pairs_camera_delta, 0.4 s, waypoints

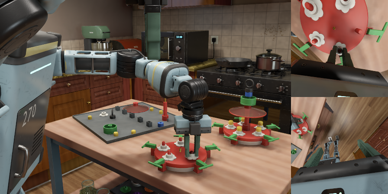R 12 -88 525, 2 97 25, 2 25 -97, 110. L 151 181 943, 2 97 25, 100 -3 5, 19. Base. Camera 473, -2 -97 -25

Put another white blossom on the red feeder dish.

R: position x=+0 y=-1 z=-1 rotation rx=+0.2 ry=+0.0 rz=+0.0 | L: position x=+0 y=+7 z=+2 rotation rx=-0.2 ry=-0.2 rz=-0.3 grip=-2 | base forward=+0 left=+0 turn_left=+0.0
